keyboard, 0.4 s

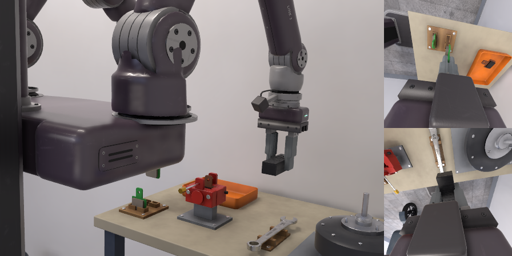R 198 216 906, 0 100 1, 83 1 -56, 31. L -96 278 1174, 0 100 1, 58 -1 82, 4. Base. Camera 427, 1 16 99, 100 -4 0

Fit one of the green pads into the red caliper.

R> x31 L> d29 r36 s18 e35 x4
